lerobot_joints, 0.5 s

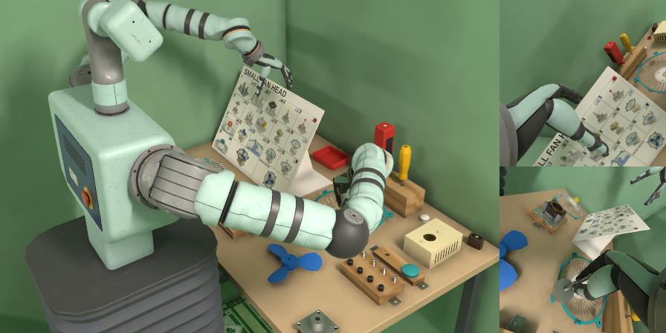R joints 56 48 -54 84 114 -71 -25, 510 -139 133, 0 -1 -100, 18 98 -1, 0, tips 12 31 104, 14 48 105, 5 38 53. L joints 100 72 -93 103 -119 60 -145, 554 221 312, 0 0 -100, -99 17 0, 81, tips 13 10 103, 18 -89 104, 3 -90 105. Torso joints 312. Base. Camera -286 -1021 1006, 43 72 -54, 84 -54 -5
{"right_j1.pos": 55.8, "right_j2.pos": 47.9, "right_j3.pos": -53.6, "right_j4.pos": 84.1, "right_j5.pos": 113.8, "right_j6.pos": -70.7, "right_j7.pos": -25.3, "right_grip.pos": 0, "right_thumb_x.pos": 12.1, "right_thumb_y.pos": 30.5, "right_thumb_z.pos": 104.0, "right_index_x.pos": 13.9, "right_index_y.pos": 47.7, "right_index_z.pos": 105.1, "right_middle_x.pos": 5.3, "right_middle_y.pos": 37.9, "right_middle_z.pos": 52.9, "left_j1.pos": 100.1, "left_j2.pos": 72.0, "left_j3.pos": -93.1, "left_j4.pos": 103.4, "left_j5.pos": -119.5, "left_j6.pos": 60.2, "left_j7.pos": -144.6, "left_grip.pos": 100, "left_thumb_x.pos": 12.7, "left_thumb_y.pos": 10.3, "left_thumb_z.pos": 103.3, "left_index_x.pos": 17.8, "left_index_y.pos": -89.0, "left_index_z.pos": 104.3, "left_middle_x.pos": 3.4, "left_middle_y.pos": -89.5, "left_middle_z.pos": 105.3, "t1.pos": 312.0, "forward.pos": 0.0, "left.pos": 0.0, "turn_left.pos": 0.0}

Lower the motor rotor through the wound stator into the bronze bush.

{"right_j1.pos": 59.4, "right_j2.pos": 40.6, "right_j3.pos": -61.0, "right_j4.pos": 99.0, "right_j5.pos": 96.4, "right_j6.pos": -65.1, "right_j7.pos": 0.2, "right_grip.pos": 0, "right_thumb_x.pos": 14.5, "right_thumb_y.pos": 41.1, "right_thumb_z.pos": 100.5, "right_index_x.pos": 15.5, "right_index_y.pos": 36.9, "right_index_z.pos": 101.1, "right_middle_x.pos": 5.3, "right_middle_y.pos": 37.9, "right_middle_z.pos": 52.8, "left_j1.pos": 100.0, "left_j2.pos": 72.0, "left_j3.pos": -93.1, "left_j4.pos": 103.4, "left_j5.pos": -119.5, "left_j6.pos": 60.1, "left_j7.pos": -144.5, "left_grip.pos": 100, "left_thumb_x.pos": 12.7, "left_thumb_y.pos": 10.3, "left_thumb_z.pos": 103.3, "left_index_x.pos": 17.8, "left_index_y.pos": -89.0, "left_index_z.pos": 104.3, "left_middle_x.pos": 3.4, "left_middle_y.pos": -89.5, "left_middle_z.pos": 105.3, "t1.pos": 312.9, "forward.pos": 0.1, "left.pos": -0.1, "turn_left.pos": 0.0}
